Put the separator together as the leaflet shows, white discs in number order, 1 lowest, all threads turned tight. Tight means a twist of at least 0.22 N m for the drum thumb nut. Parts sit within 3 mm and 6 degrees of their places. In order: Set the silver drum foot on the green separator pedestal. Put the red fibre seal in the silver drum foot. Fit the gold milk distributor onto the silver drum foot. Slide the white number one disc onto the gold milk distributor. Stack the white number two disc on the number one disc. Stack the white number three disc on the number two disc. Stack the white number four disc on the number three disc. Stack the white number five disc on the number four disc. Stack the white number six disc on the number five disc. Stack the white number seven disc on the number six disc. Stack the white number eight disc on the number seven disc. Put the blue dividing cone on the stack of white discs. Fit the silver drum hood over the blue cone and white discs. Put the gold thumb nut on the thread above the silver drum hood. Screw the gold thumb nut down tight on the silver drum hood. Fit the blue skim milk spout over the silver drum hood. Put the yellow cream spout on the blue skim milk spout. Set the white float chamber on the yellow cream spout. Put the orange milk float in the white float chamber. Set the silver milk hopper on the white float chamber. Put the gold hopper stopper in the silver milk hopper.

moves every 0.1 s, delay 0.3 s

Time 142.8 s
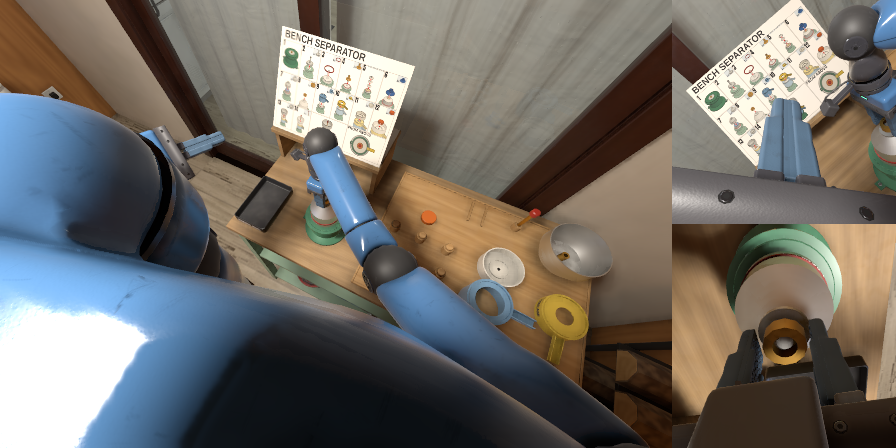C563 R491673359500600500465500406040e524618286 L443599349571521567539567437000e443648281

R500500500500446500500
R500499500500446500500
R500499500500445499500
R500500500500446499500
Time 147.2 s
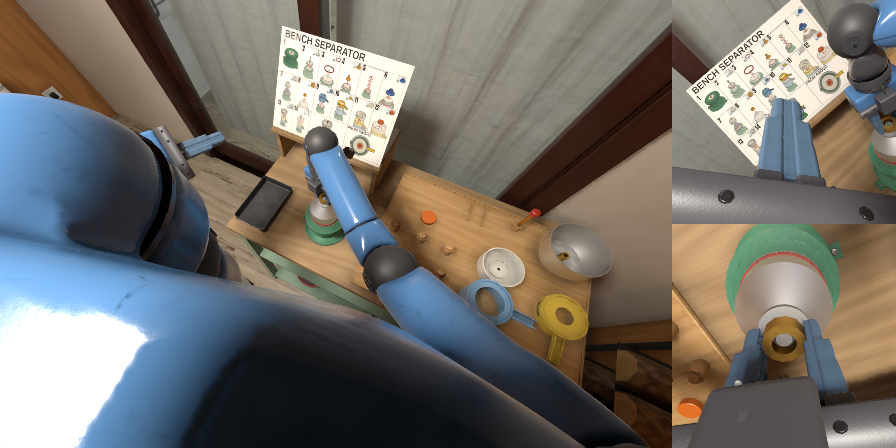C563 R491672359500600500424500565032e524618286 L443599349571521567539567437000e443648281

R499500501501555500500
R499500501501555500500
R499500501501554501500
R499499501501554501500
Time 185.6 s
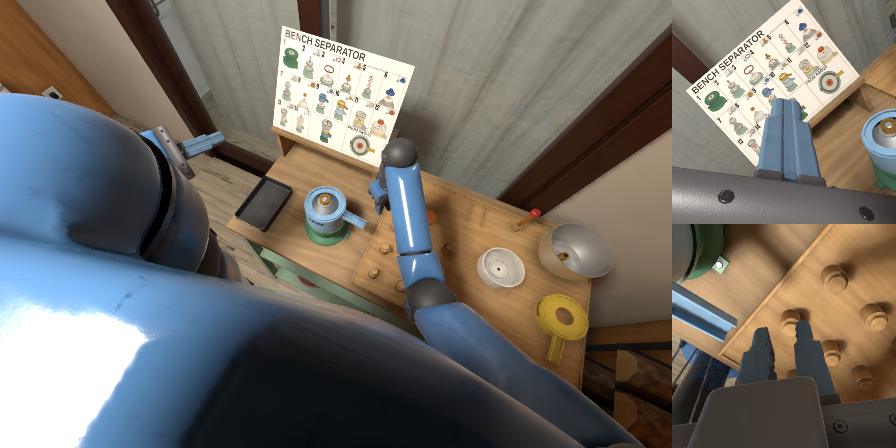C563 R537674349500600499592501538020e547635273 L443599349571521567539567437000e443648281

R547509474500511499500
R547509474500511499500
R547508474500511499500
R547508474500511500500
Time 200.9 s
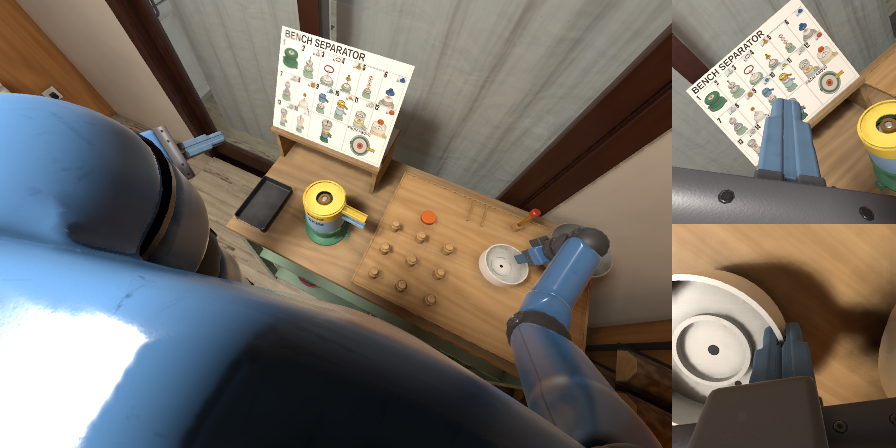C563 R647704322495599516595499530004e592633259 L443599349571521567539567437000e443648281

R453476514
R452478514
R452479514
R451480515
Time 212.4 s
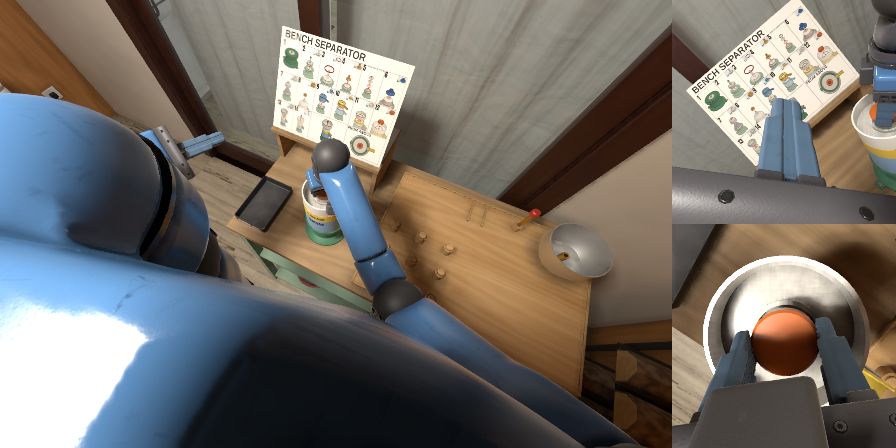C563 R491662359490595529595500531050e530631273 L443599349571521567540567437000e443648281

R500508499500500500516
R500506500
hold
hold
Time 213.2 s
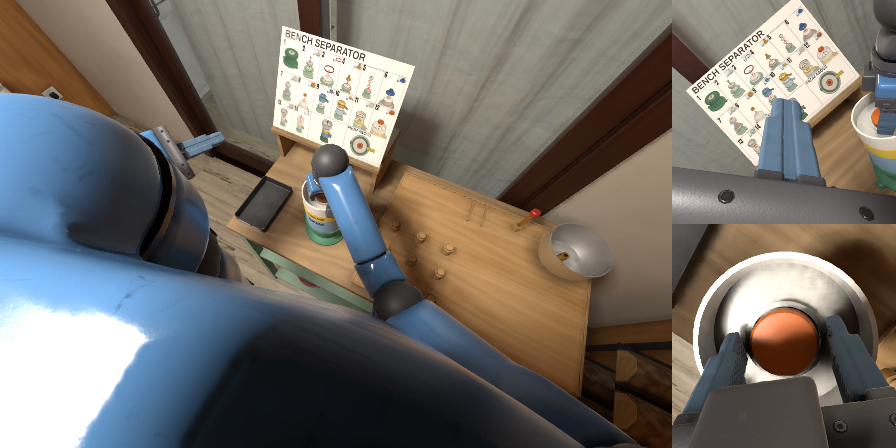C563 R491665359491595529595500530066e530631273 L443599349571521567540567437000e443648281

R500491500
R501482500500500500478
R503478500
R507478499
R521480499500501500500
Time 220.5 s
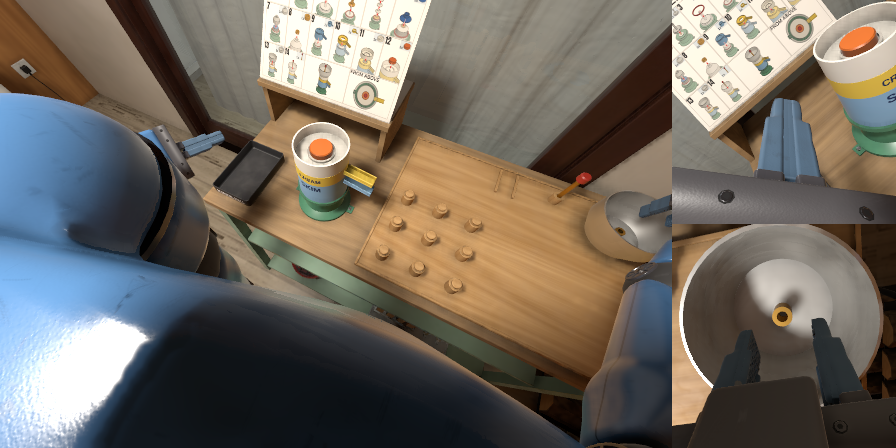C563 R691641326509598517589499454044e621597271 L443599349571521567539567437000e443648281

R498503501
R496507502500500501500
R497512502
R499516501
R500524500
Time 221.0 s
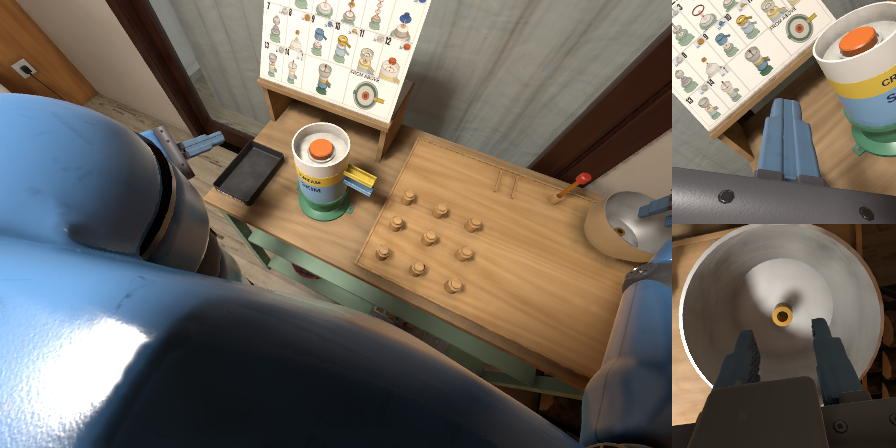C563 R690642326509598517589499454044e621597271 L443599349571521567540567437000e443648281

R500529500
R500531499
R500530500
R500526500
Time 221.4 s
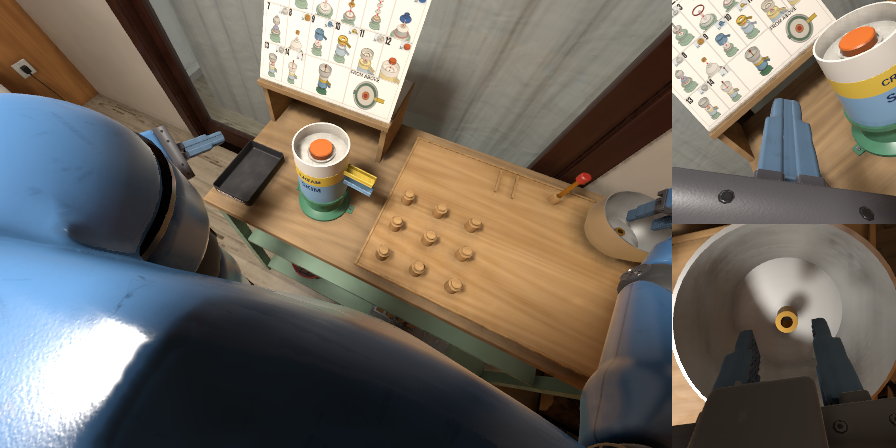C563 R690649327508598517589500454044e620598271 L443599349571521567540567437000e443648281

R500520500500500500460
R500511500500500500460
R500504500500500499460
R500501500
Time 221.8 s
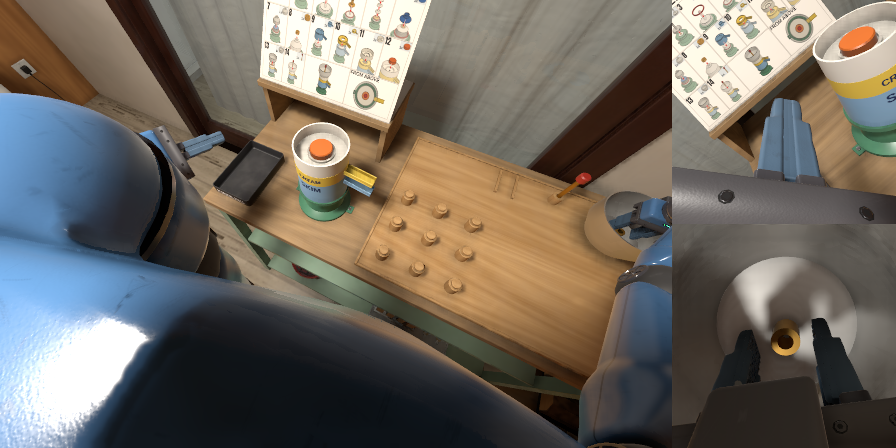C563 R690662327508598517589500454044e620599270 L443599349571521567539567437000e443648281

R499501499500500500461
hold
R500500500
hold
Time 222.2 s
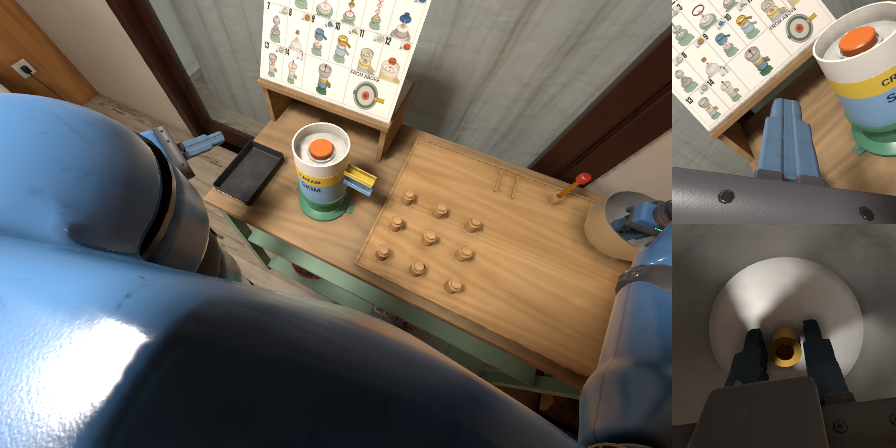C563 R690665327509598517589500454025e620599271 L443599349571521567539567437000e443648281

hold
hold
hold
R500499500 L500499500
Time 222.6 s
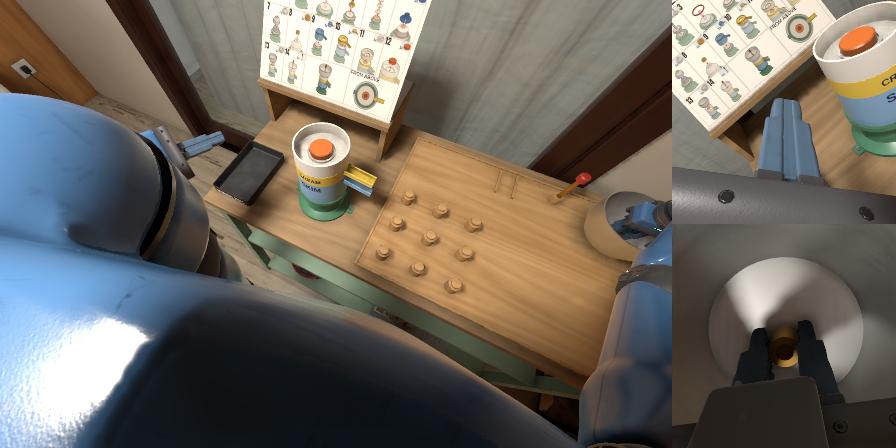C563 R690665327509598517589500455023e620599271 L443599349571521567540567437000e443648281

R500495500e500496499 L501495500e500495500
R500489500e500490499 L500489500e501490500
R500482500e500483500 L499484499e501484499
R500477499e500481499 L499480499e500480500
R500473499e500481499 L499476499e498479502
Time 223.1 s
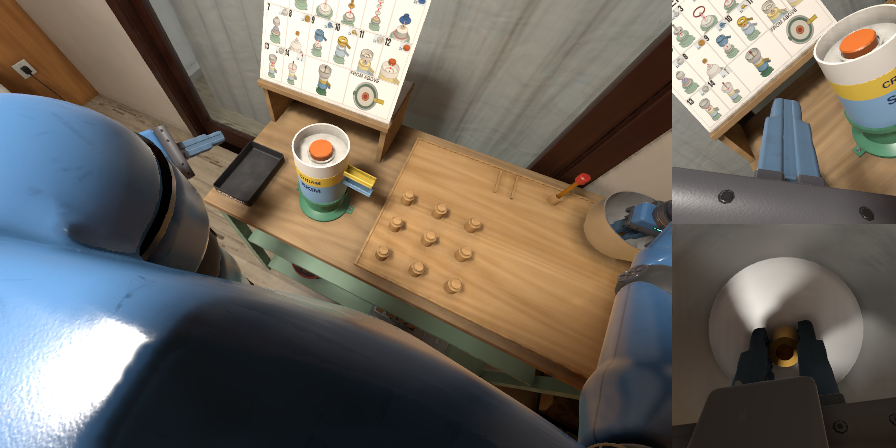C563 R689666327509598517589500454023e620600270 L443599349571521567539567437000e442649281

R500473500e499481499 L500475500e497479502
R499475500e500481500 L500477500e498479502
R499477500e500481500 L500479500e499479500
R500480500e500480500 L499481499e501480499
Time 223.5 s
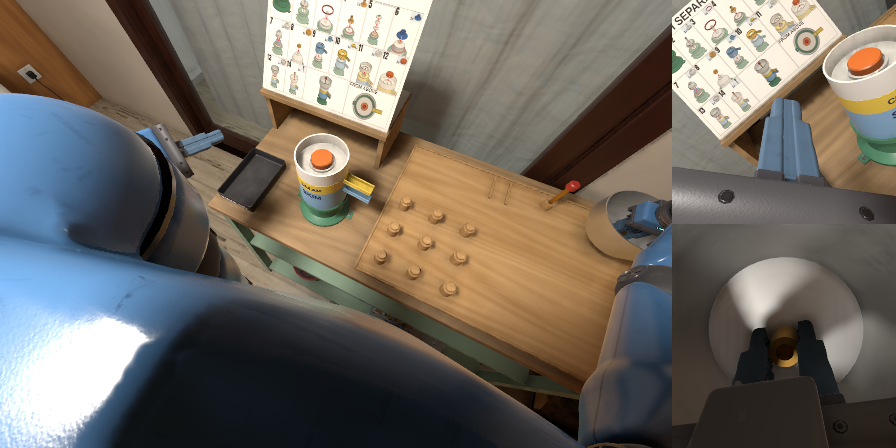C563 R690664327509598517589500454023e620600270 L443597349571521567539567437000e442649282

R500480500e500480500 L499480499e501480500
R500479499e500480500 L499481500e501480499
R499478499e500480500 L500480500e501480500
R499478500e500480500 L500479500e500479500
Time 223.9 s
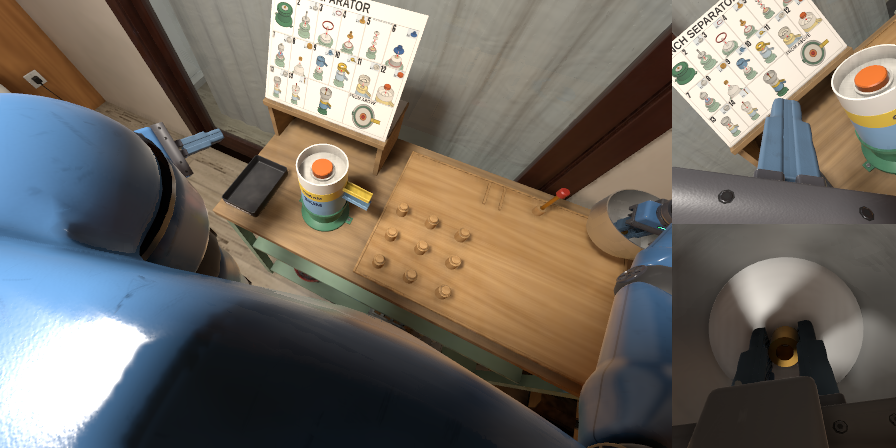C563 R689664327509598517589500454023e620600270 L443597349571521567539567437000e441649282

R500479500e500479500 L500480499e500480500
R500479500e500480500 L499480499e500480500
R500478500e500481499 L499479500e500480500
R499478500e500480500 L499479500e500480500
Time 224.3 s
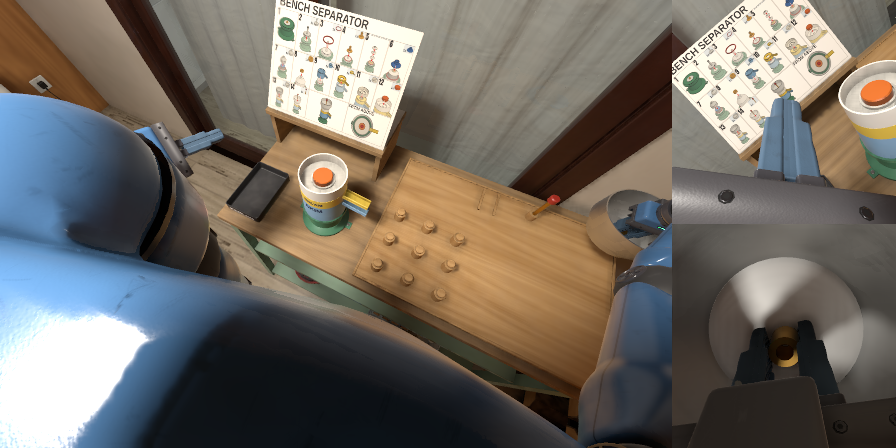C563 R689664327509598517589500454023e620601270 L443597349571521567539567437000e441649282

R499479499e500480500 L499481500e501480499
R500479499e500480500 L500480499e501480499
R500479500e500480500 L500480499e501480500
R500479500e500480500 L499480500e500480500
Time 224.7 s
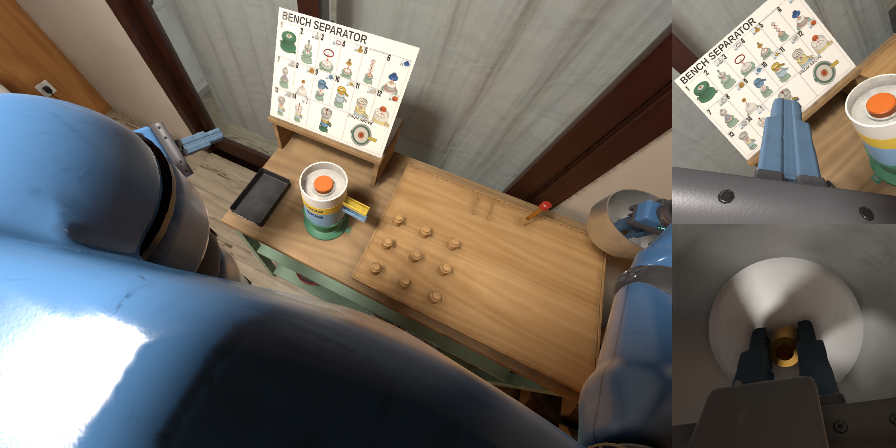C563 R689664327509598517589500454023e620600270 L443597349571521567539567437000e441649282

R500478500e500480500 L499480500e500480500
R500480500e500480500 L500482499e502480499
R499484500e501479500 L500486499e505482496
R499490499e500485500 L499491500e505487497
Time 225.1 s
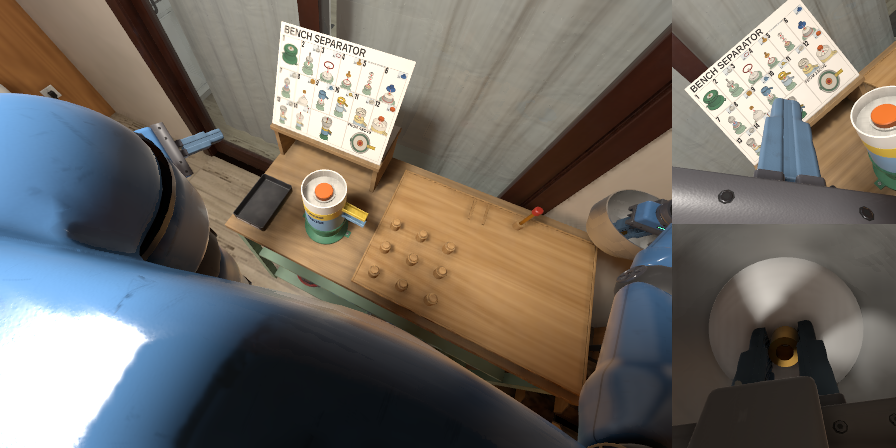C563 R689664327509598517589500454023e620600270 L443597349571521567539567437000e441649282

hold
hold
hold
hold
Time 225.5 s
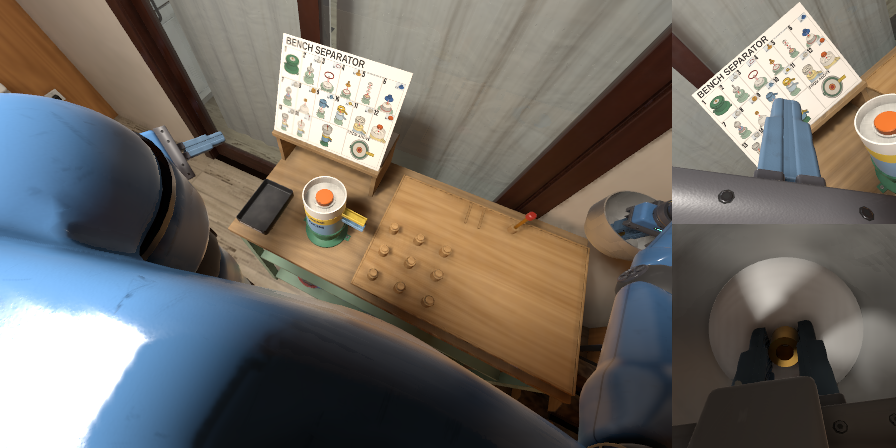C563 R689665327509598517589500454023e620599270 L443599349571521567539567437000e443648281

hold
R492497501
R482497503
R467499506500499500500
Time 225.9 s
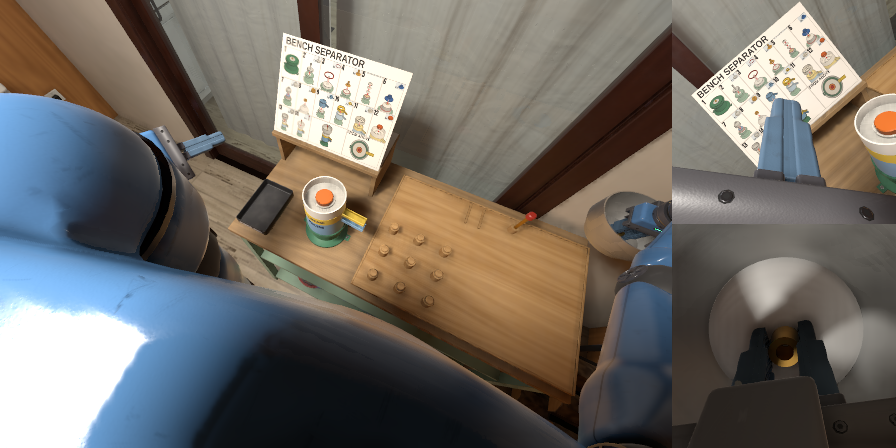C563 R689666326509598517589500454023e620599270 L443599349571521567539567437000e443648281

R456498508500497500500
R448497508500496500500
R447496509500495500500
R447497510500494501500
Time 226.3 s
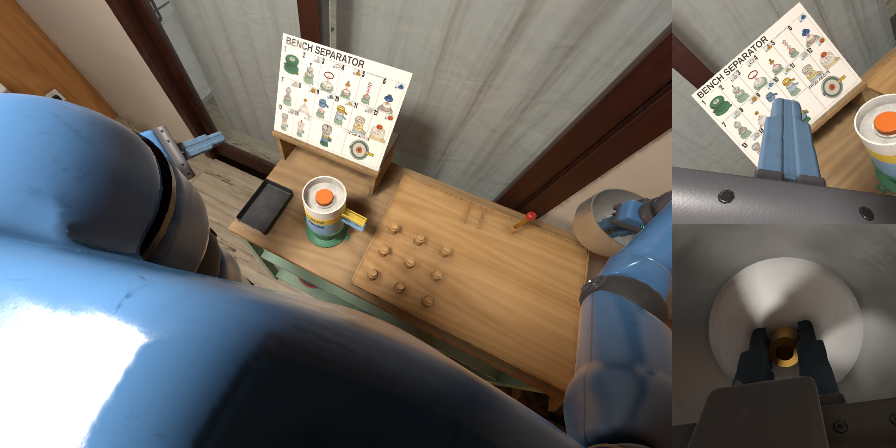C563 R679665329509598517589500455023e613609269 L443599349571521567539567437000e443648281

R447498510499493501500
R447498510499493501500
R447497510500493501500
R446497510500493500500
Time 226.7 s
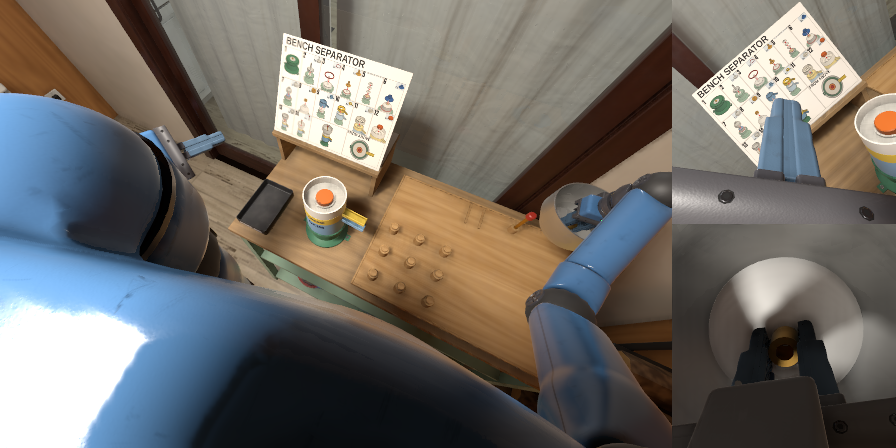C563 R656664333507598517593500463023e599624267 L443599349571521567539567437000e443648281

R446497510500493500500
R447496510500493501500
R447496510500494501500
R447497510500493500500
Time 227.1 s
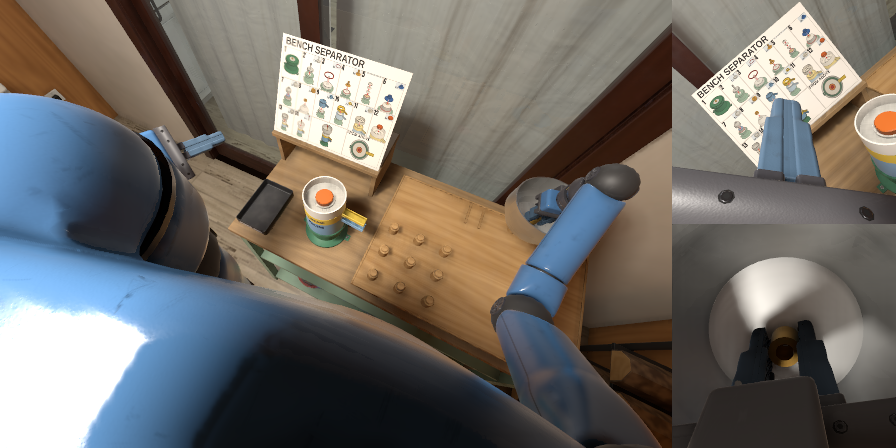C563 R633664337506598517596499473023e586632266 L443599349571521567539567437000e443648281

R448496510500493500500
R447496509500493501500
R447496509500493501500
R447496509500493500500
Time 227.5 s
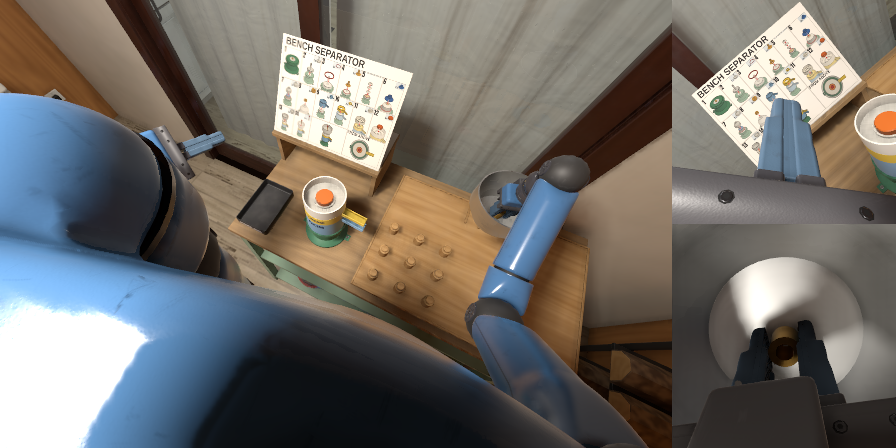C563 R610663341504598518598500483023e576636265 L443599349571521567539567437000e443648281

R448495510500494500500
R448495509500494500500
R447495509500493501500
R447495509500493501500
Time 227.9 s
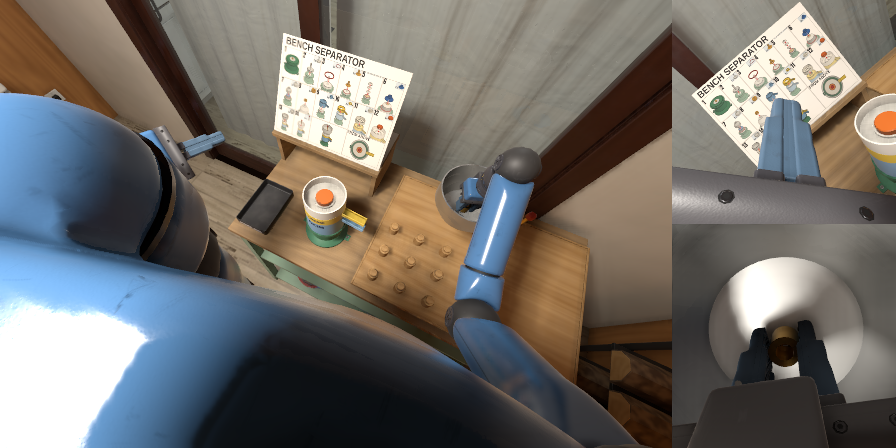C563 R586661346502598518600500493023e567638266 L443599349571521567539567437000e443648281

R448494508500493500500
R447494508500493500500
R447494508501493501500
R447495508501493501500
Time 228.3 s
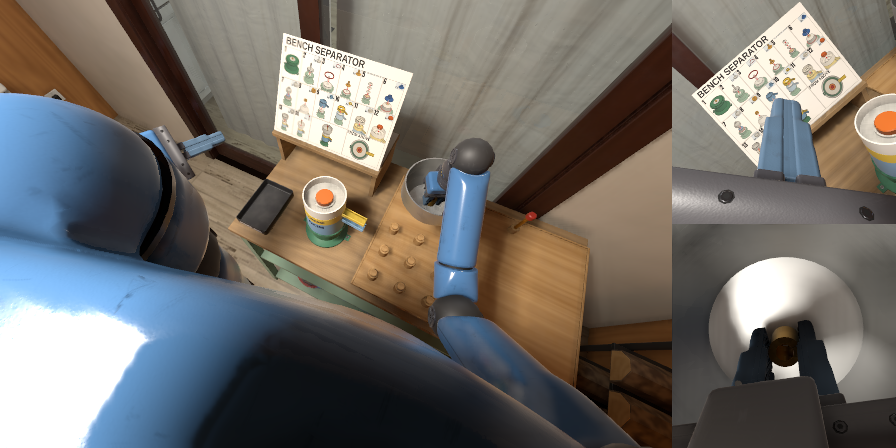C563 R563660350500598518600500503023e558638268 L443599349571521567539567437000e443648281

R448495507500493500500
R447494507500493500500
R447494506501493500500
R447494506501493501500
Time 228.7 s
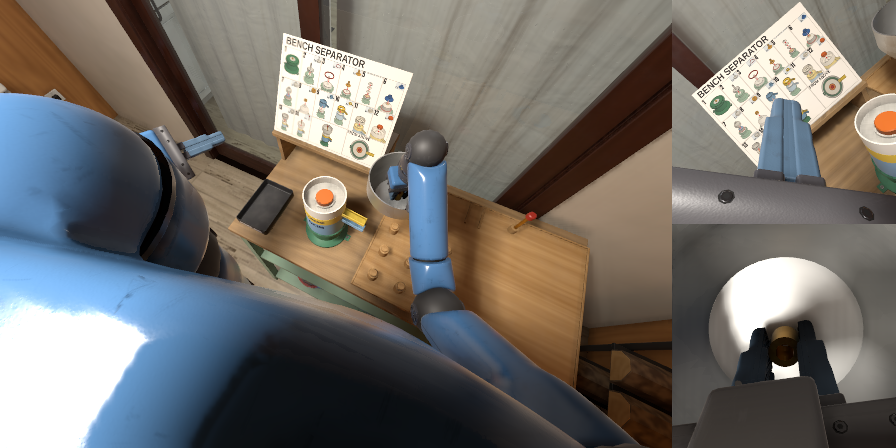C563 R540658353498598518599500513023e550636271 L443599349571521567540567437000e443648281

R447495506501493501500
R448496506501494500500
R449498505500495500500
R455501503500497500500
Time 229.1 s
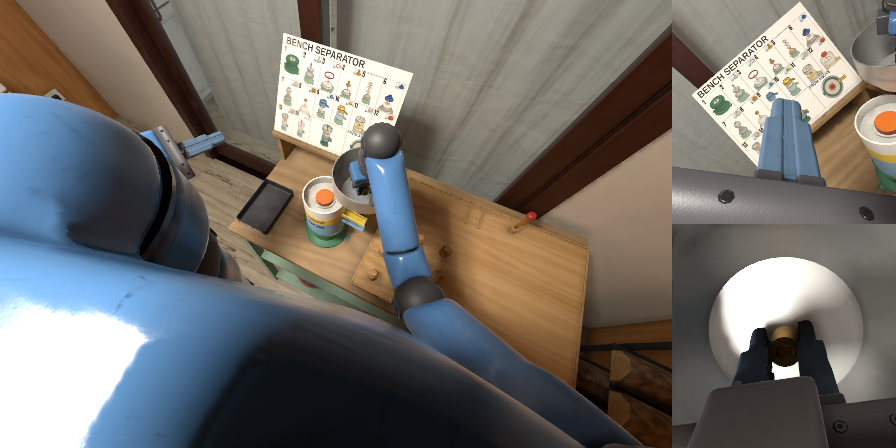C563 R516656356496598518597500524023e540632275 L443599349571521567540567437000e443648281

R464504503501498501500
R478506501
R490506500
R497504500500500500500
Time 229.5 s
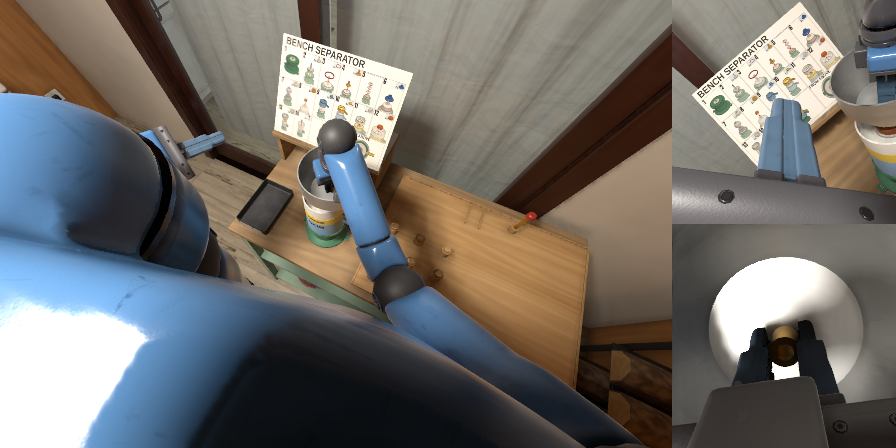C563 R496656358495598518595499530023e530627279 L443599349571521567540567437000e443648281

hold
hold
hold
R501501500
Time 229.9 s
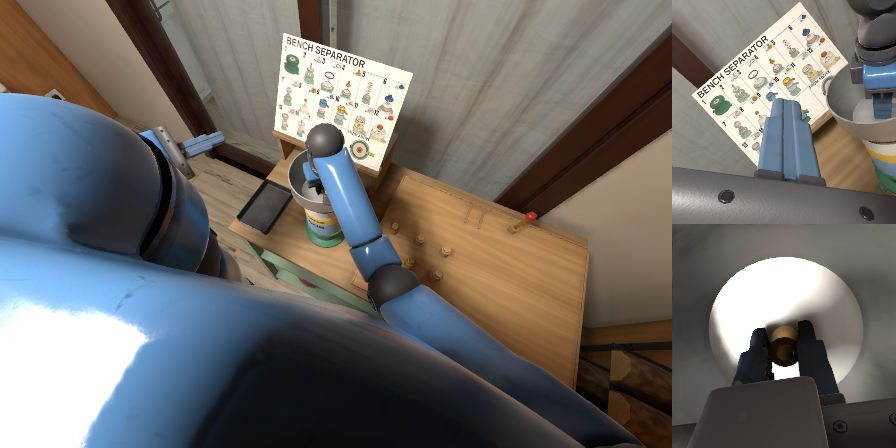C563 R491659359494598519595500530023e527625279 L443599349571521567539567437000e443648281

R502504501499500500500
R501507501
R500509500500500500518
R500507499
R500503499
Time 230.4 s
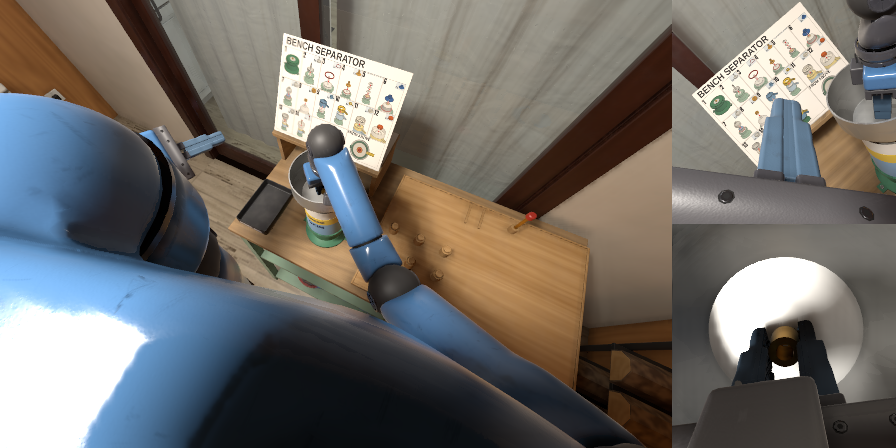C563 R491660359494598518595500530023e527625279 L443599349571521567540567437000e443648281

R500500500
hold
hold
hold
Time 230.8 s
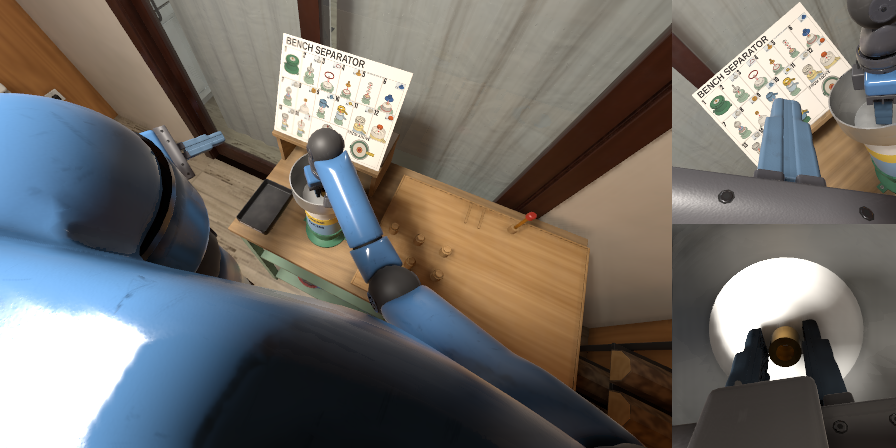C563 R491663359494598518595500531038e527626279 L443599349571521567539567437000e443648281

R500491500
R500481499
R500467500
R500457500
R500457500
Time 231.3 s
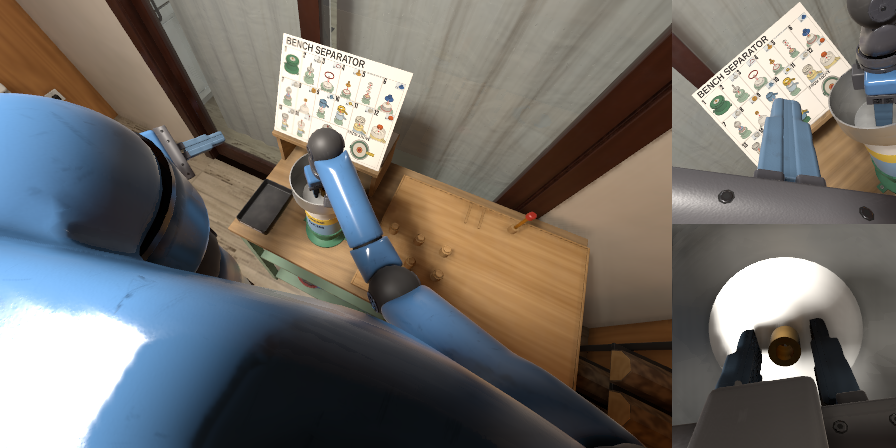C563 R491662359494598518595500530041e527625279 L443599349571521567540567437000e443648281

R502466501
R508474507500500500500
R516482513501501500500
R529489521504502500500
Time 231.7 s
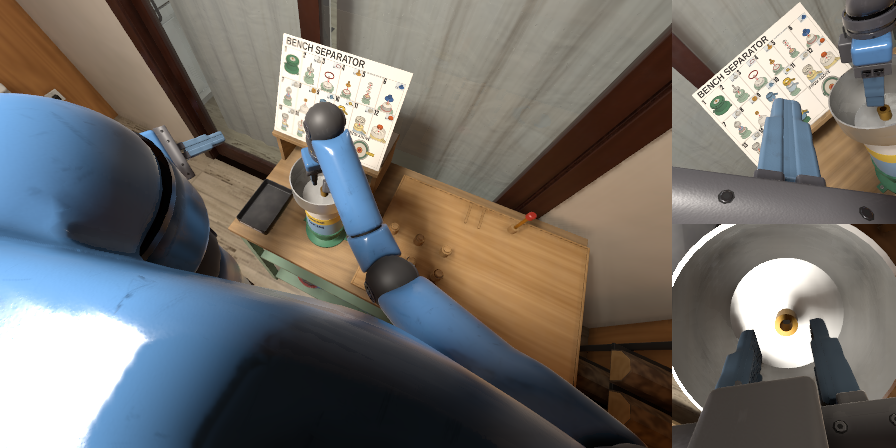C563 R491645359494598518595500531041e525621283 L443599349571521567540567437000e443648281

R540494526507504501500
R548499526509506501500
R551504523510507500500
R552508518510507499500
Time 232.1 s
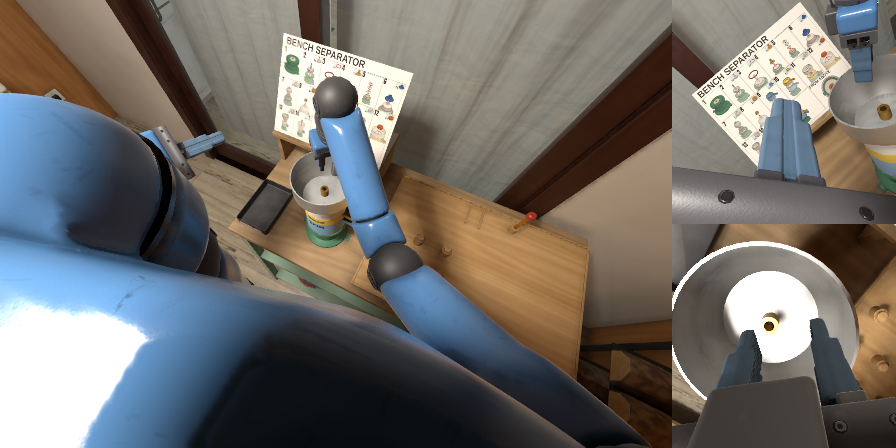C563 R499637365495598521596499529041e528618287 L443599349571521567540567437000e443648281

R552509514510508499500
R553510510509508499500
R554512506508508499500
R554513503506508498500
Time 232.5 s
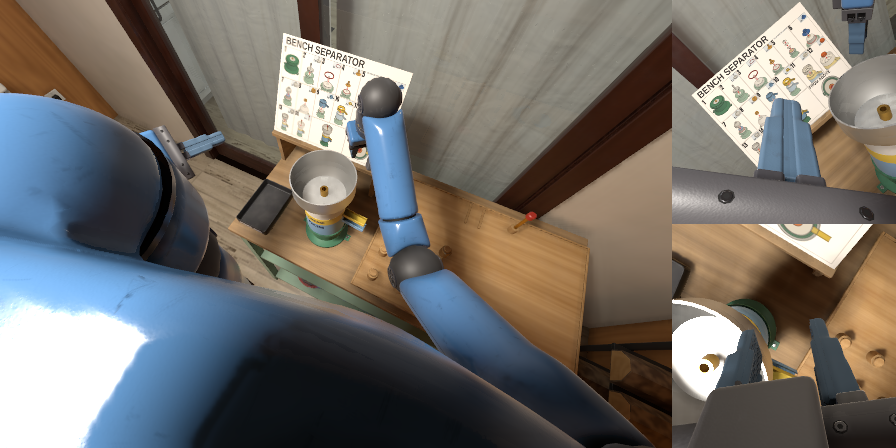C563 R520638375497594535598496519041e538622287 L443599349571521567539567437000e443648281

R554514500505508498500
R553514497505508498500
R553514494504508498500
R553514492503507499500
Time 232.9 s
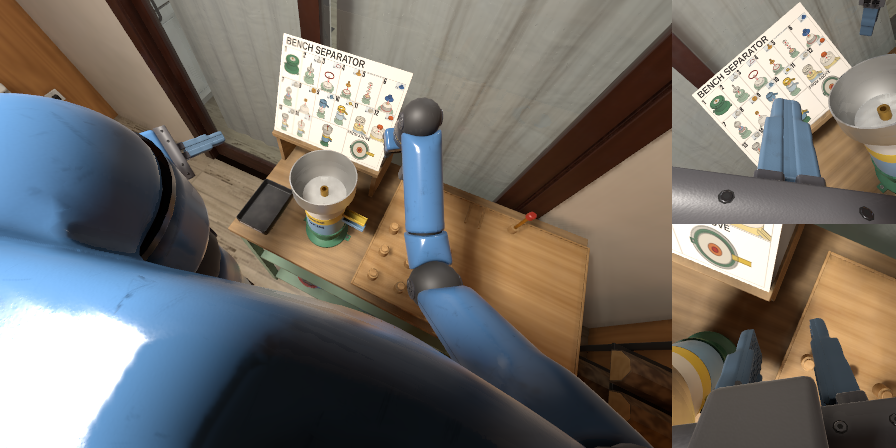C563 R544643378503589545600493507041e548629281 L443599349571521567539567437000e443648281

R552515491503507499500
R552516490502508499500
R552516488502508499500
R551515487502507500500
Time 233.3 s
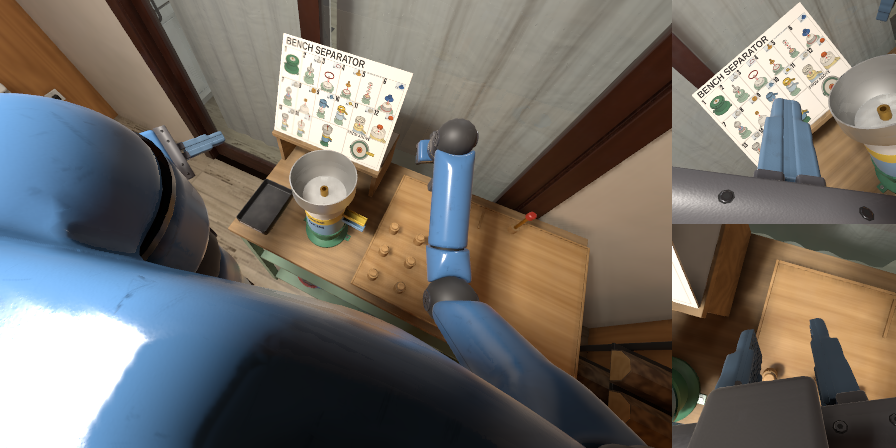C563 R567650376510586550599491495041e557634275 L443599349571521567539567437000e443648281

R551516486501507500500
R551516486501508500500
R550516486501508500500
R550516486502507501500
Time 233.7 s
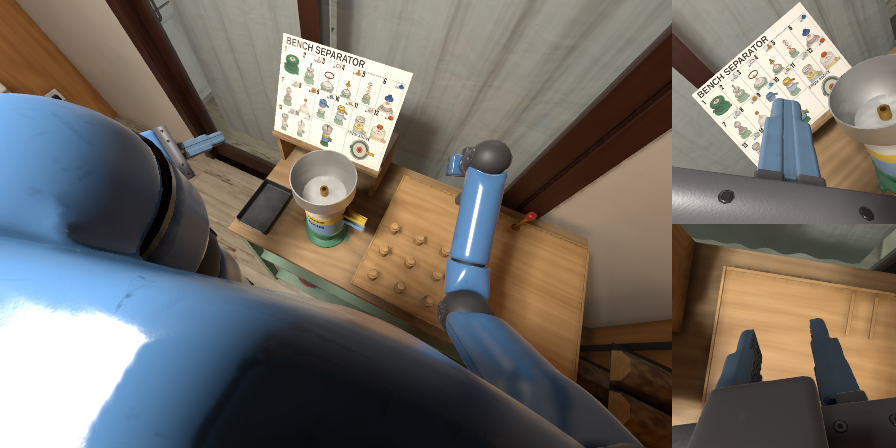C563 R590657371517584551598491483041e564637269 L443599349571521567539567437000e443648281

R550517486502506501500
R550517486502507501500
R551516487503507501500
R551517489504507501500
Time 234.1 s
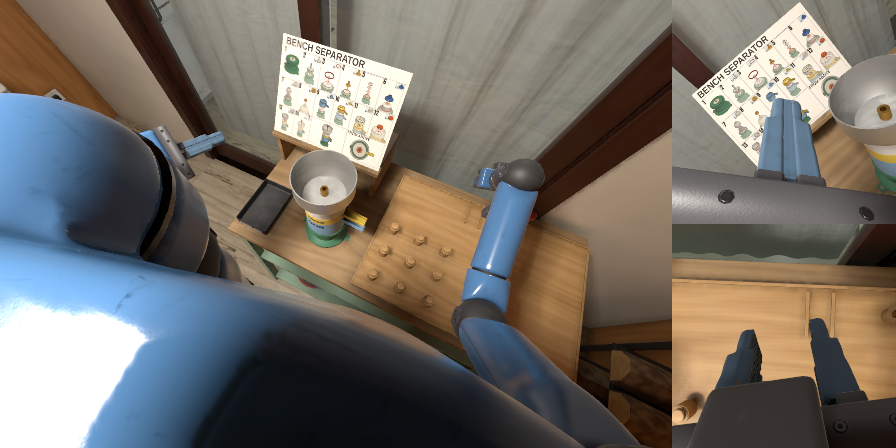C563 R613664365521584551596492472041e571638264 L443599349571521567539567437000e443648281

R550518490504507501500
R549520491504506501500
R548520494504505501500
R542521497
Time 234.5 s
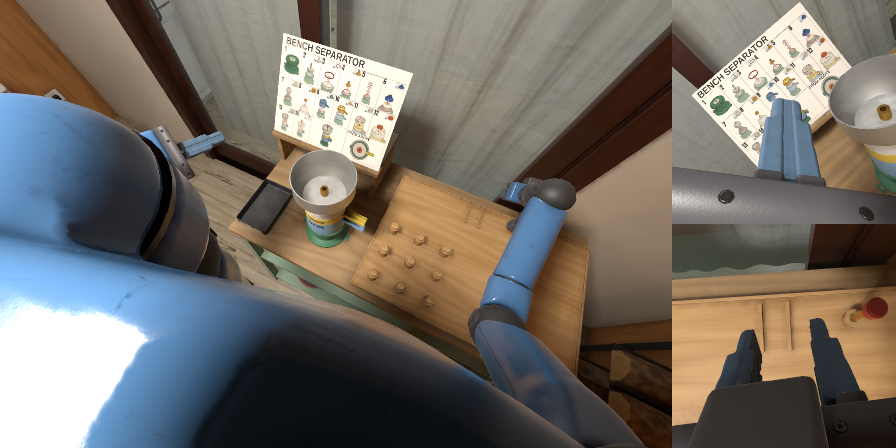C563 R635672360525582552593496462041e579637262 L443599349571521567539567437000e443648281

R534520500501502500500
R520517501
R508512501
R502506500
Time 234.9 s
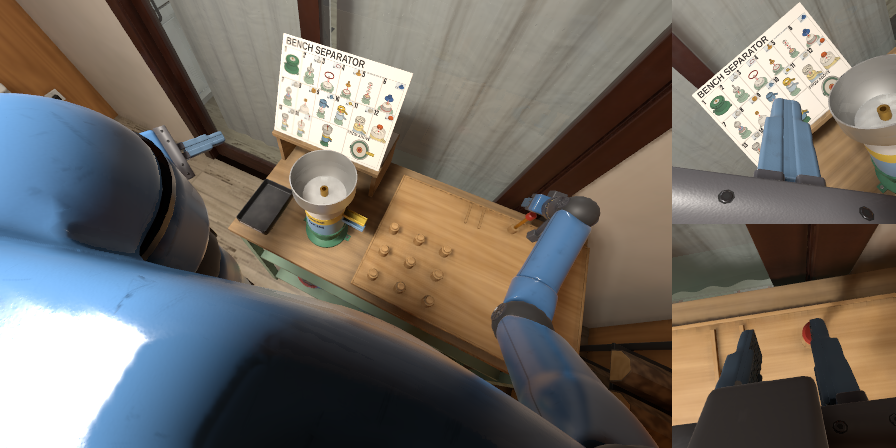C563 R656681357527580554590499456041e588632264 L443599349571521567539567437000e443648281

R500501500
R499499500501500500500
hold
hold
